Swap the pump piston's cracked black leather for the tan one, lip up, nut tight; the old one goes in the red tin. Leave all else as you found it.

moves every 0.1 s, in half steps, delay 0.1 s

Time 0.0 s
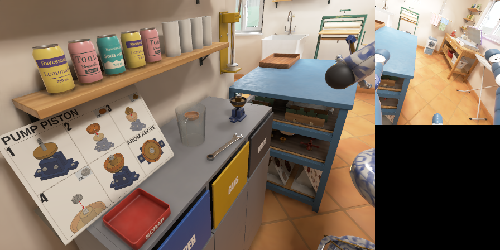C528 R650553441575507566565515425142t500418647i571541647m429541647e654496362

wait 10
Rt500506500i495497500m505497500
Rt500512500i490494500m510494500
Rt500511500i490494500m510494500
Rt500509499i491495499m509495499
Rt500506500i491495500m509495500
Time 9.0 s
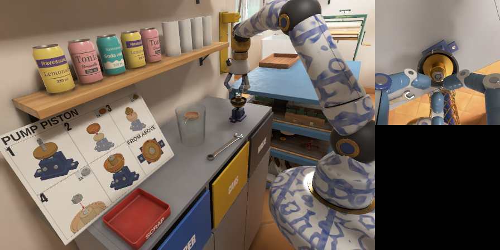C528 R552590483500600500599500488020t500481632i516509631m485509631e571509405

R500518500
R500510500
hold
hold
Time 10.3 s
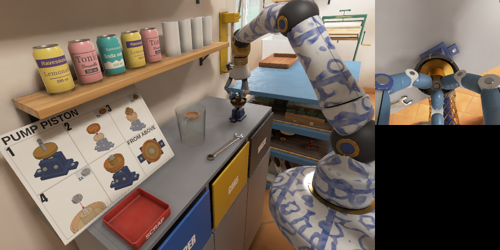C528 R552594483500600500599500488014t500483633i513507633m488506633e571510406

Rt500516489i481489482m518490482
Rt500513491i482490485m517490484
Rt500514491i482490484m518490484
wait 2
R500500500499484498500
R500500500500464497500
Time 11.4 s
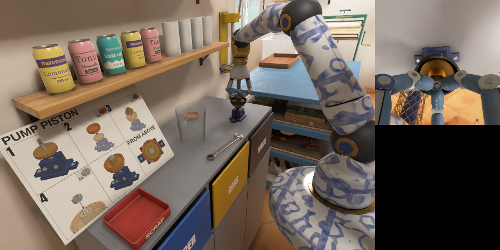C528 R552594483500600500590500543011t500486632i512507632m489507632e573510407

R500500503500386497500t500517487i477487477m523487477
R498500501502386499500i476486477m523487476
R498500501502386499500t500518486i476486476m524486475
R498500501500386497500
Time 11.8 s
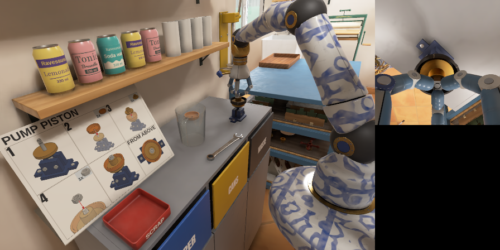C528 R552594484500600500529500596011t500486631i512507632m489507632e577509408

R498500501500386497500i475486475m524486474
R500500500499386498500
R500502500500386497500
R500502500500386497500
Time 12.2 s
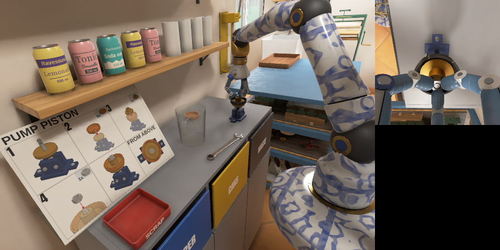C528 R552594484500600500449500586011t500486631i512507632m489507632e580509410

R499502498502386499500
R499502498499386498500
R500502497500386497500
R500502497500386497500e526502510
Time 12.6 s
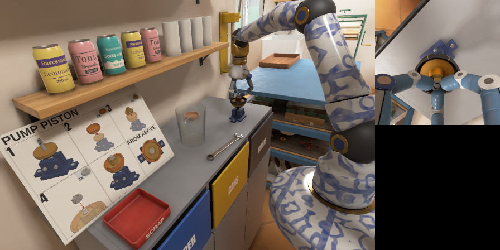C528 R552594484500600500402500520011t500486632i512507632m489507632e584510411

R500502497502386499500
R502502499500386497500
R502502499500386497500
R503502498500386497500
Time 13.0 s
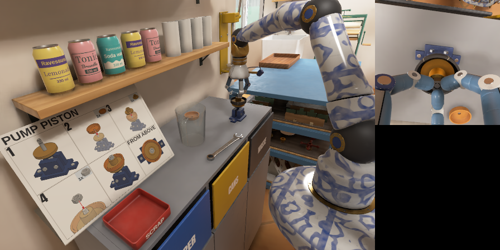C528 R552593483500600500419500441011t500486632i512507632m489507632e589510413

R503502498499386498500
R503504498499394498500t500514489i480489482m520489481
R503504498500432500500t500505497i492496495m508496495
Rt500499500i500500501m500500501
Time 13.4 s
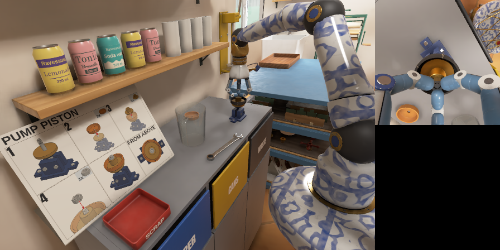C528 R552593483500600500484500401011t500486632i512507632m489507632e593511415

Rt500499500i501501500m499501500
Rt500498500i502501500m498502500
Rt500497500i503502500m498502500
Rt500494500i506503500m494504500
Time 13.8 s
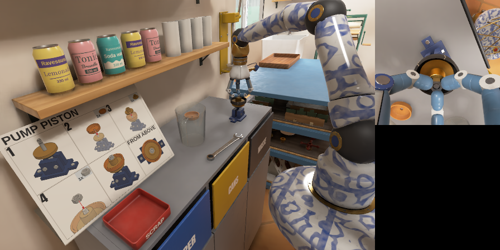C528 R552594483500600500488500401015t500484632i513508632m487508632e593511415

Rt500493500i506503500m493504500
Rt500496501
R500498500500508500500t500499501m498501500
R498498501500544500500
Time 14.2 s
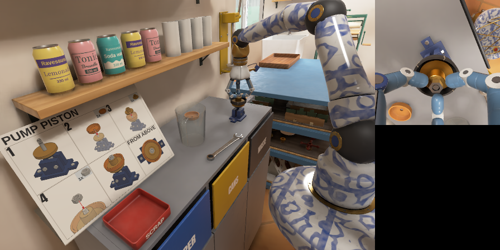C528 R552594483500600500487500401028t500477632i519511632m481511633e594511415

R498498501501584502500
R498500501501606502500
R500500500498610501500
R498498501498610501500
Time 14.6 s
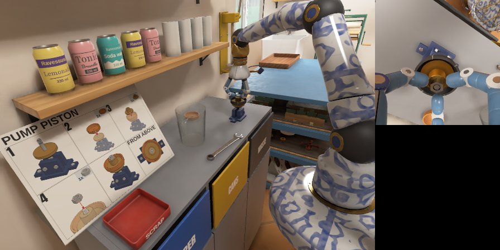C528 R552594483500600500433500426028t500478633i519511632m481511632e591510414

R498498501500610503500
R500500500500610503500
R500500500500610503500
R498500501498610501500
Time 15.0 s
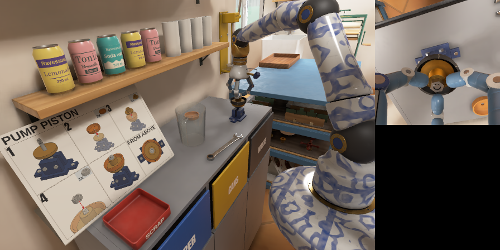C528 R552594483500600500400500496028t500478633i519511632m481511632e587510412

R500500500498610501500
R501500502498612501500
R501498502501612502500
R500498500501610502500
